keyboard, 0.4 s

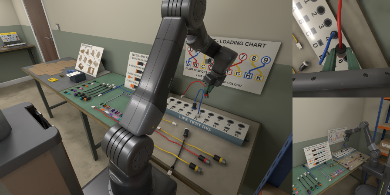R 335 417 769, -11 94 32, 90 -4 43, 22. Base. Camera 605, -1 51 86, 100 2 0

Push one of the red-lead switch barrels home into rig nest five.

> d2 f55 s4 i18 j8 x22
